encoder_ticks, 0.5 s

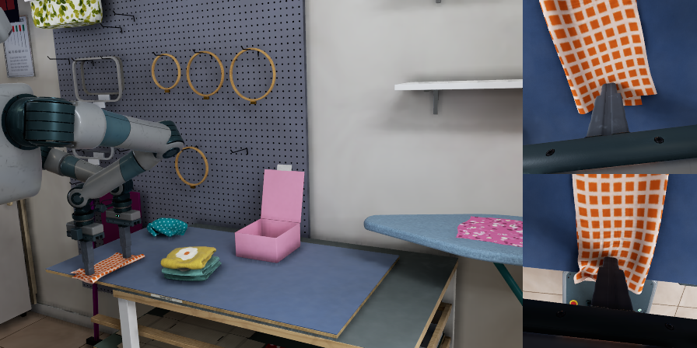R joints 80 2 -127 112 63 -61 122, 371 38 28, 0 0 -100, -2 -100 0, 0. L joints 68 19 -102 92 67 -73 -102, 547 41 26, 0 0 -100, 2 100 0, 0. Torso joints 744. Base. Camera -739 -1284 657, 85 49 -20, 49 -87 -4
2954,2066,606,3322,2767,1350,3440,0,2822,2262,891,3097,2816,1218,886,0,744,0,0,2048

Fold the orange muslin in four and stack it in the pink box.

2951,2072,603,3325,2761,1352,3441,0,2821,2245,894,3076,2819,1218,880,0,744,0,0,2048
